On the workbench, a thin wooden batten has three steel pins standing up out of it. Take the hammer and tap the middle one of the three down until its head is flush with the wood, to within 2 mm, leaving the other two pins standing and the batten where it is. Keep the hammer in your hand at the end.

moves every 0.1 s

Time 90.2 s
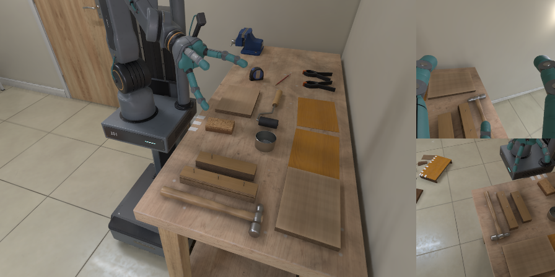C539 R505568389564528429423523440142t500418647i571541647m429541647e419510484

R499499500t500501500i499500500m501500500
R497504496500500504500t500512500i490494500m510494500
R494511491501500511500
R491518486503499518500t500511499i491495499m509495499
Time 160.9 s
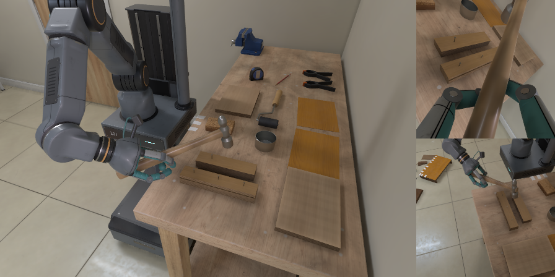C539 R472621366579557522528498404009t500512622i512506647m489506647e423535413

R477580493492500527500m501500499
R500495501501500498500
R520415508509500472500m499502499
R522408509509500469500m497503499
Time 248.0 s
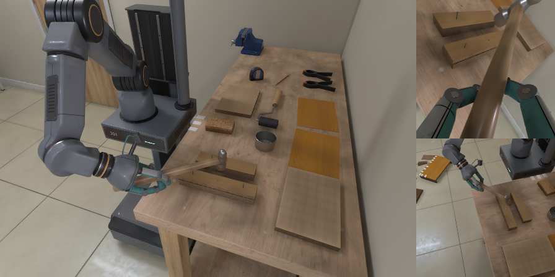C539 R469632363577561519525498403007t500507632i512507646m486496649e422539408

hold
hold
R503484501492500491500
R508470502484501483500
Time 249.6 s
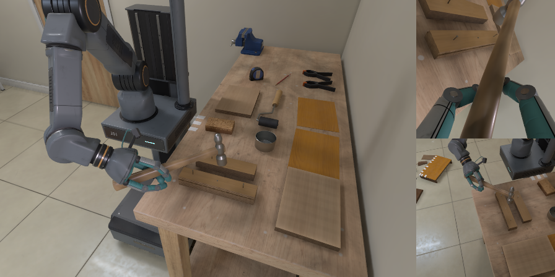C539 R469629362584554500524462410007t500506633i512507647m486496649e419535413

R497509500
hold
hold
R499498501
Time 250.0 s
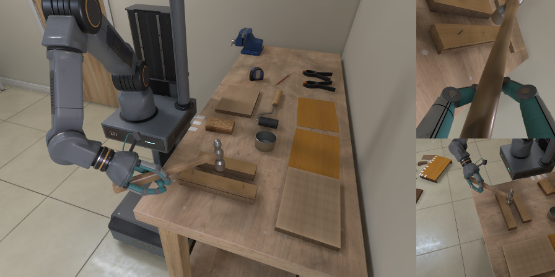C539 R469631362583556499525462411006t500505634i512507647m486496649e420535412

R500495502502500497500
R506476504510501492500
R512455505519503486500
R512454505520503486500
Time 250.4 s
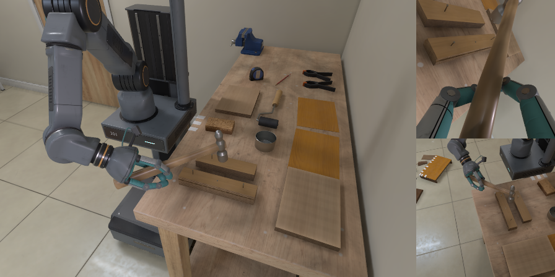C539 R470626362585552502522468408006t500504635i512507647m486496649e420535413

R506474503513502491500
R490533498501501510500
R475595493491500531500
R475594493490500531500
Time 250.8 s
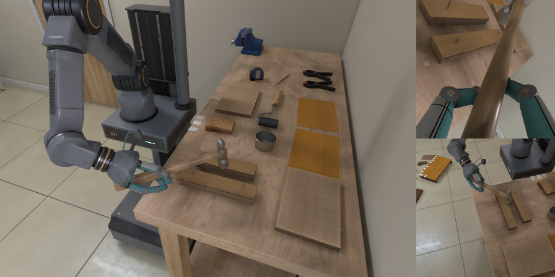C539 R470630362583556504522475406007t500506633i512507647m486495649e420536412

R495516499499500505500
R516428507508501476500
R521407509510501469500
R513437507507500478500
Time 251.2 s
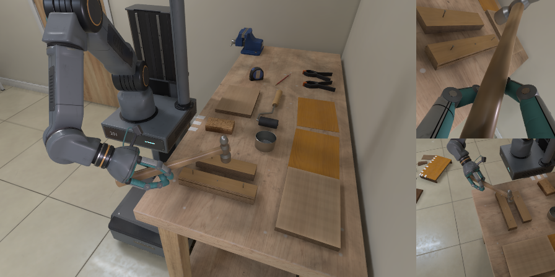C539 R471626363584553505520476405007t500506633i512507647m486495649e420535413

R493517499498500504500
R476590492490499529500i500499500
R475593492490500530500
R494515499499500504500
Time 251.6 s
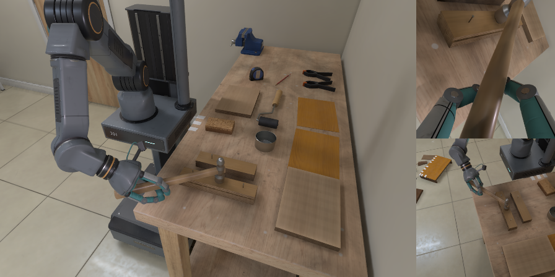C539 R466643361574567501525474407008t500508631i512507647m486495649e421538409

R510442505506500481500
R509443505506500481500m500499500
R500479502502500493500m500499500
R494507500500500501500
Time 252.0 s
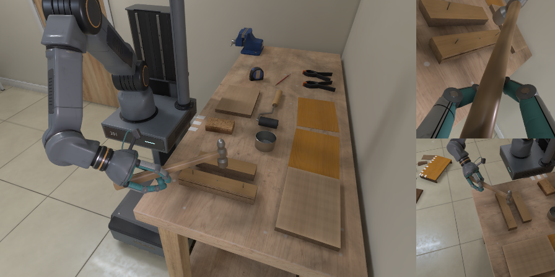C539 R469629362583556504521475405007t500506633i512507647m486495649e420536412

hold
Rm501500500
hold
hold
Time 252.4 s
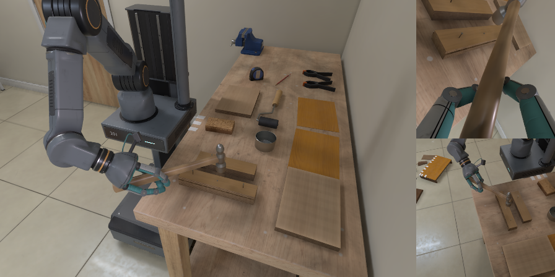C539 R468632362581559503522475406006t500506633i512507647m487495649e420536412

R507472503500499488500
R514451505500499480500
R514450505500499479500
R506476503499499489500
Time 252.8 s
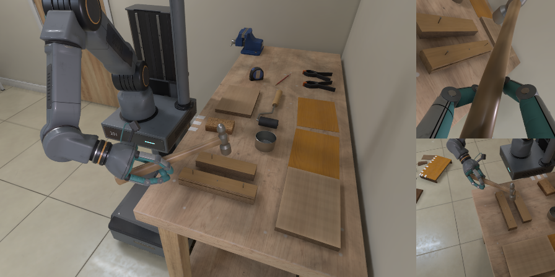C539 R472620363589546504519471406006t500505634i512506647m487495649e420534414

R489539497495500511500
R473600492489500533500
R476588493491500529500
R497506500500500501500
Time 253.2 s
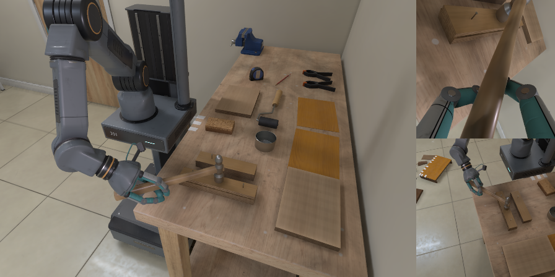C539 R467641361576565500526469409006t500506633i512506647m487495649e421538409

R518422508508500473500
R521408509510500469500t500502499m500498500
R512444506506500481500t500505496m500499500
R491525498498500507500
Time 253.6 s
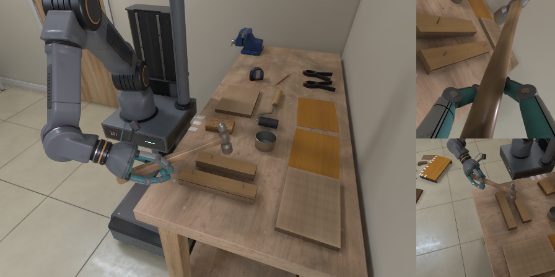C539 R472621363589546503519470407007t500506633i512506647m487495649e420534414

R474595492490500531500
R477586493491500528500t500503497
R497505500500500501500
R518421508509500474500
